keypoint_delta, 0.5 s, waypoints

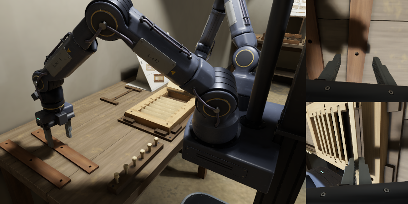R 187 427 1056, -37 73 -57, 39 69 61, 6. L -314 471 647, 0 100 0, 60 0 80, 60. Base. Camera 1338, 1 44 90, 100 -2 0

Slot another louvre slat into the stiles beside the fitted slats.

R482516476500500500495493492 L500500500 B500500500
